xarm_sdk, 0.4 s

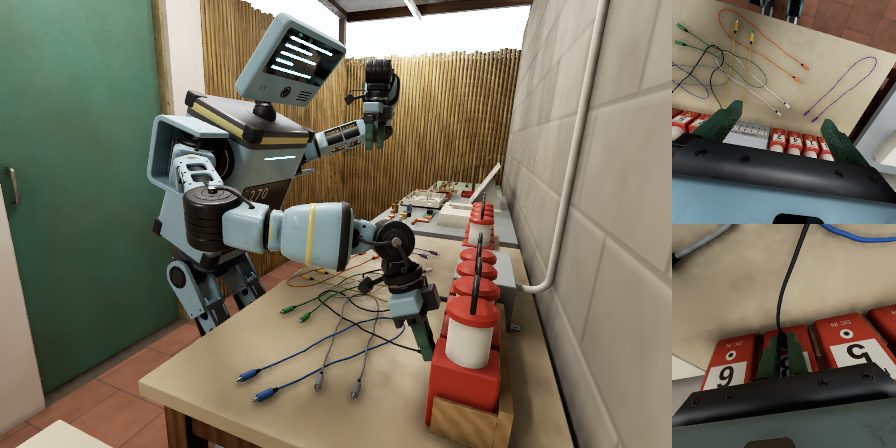R 678 -361 50, 40 -1 -92, 0 100 -1, 11. L 412 126 384, 0 0 -100, 0 100 0, 110. Base. Camera 728 -930 413, -37 90 -25, 92 39 3
right.set_servo_cartesian([678.1, -360.9, 50.0, -179.5, 23.4, -179.5])
right.set_gripper_position(86)
left.set_servo_cartesian([412.4, 126.0, 384.3, -179.9, 0.2, -179.9])
left.set_gripper_position(850)
base.move(0.0, 0.0, 0.0)

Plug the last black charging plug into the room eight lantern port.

right.set_servo_cartesian([681.1, -361.3, 50.9, -179.5, 24.8, -179.6])
right.set_gripper_position(0)
left.set_servo_cartesian([414.2, 126.1, 383.2, -179.9, 0.1, -179.9])
base.move(0.3, 0.0, 0.0)
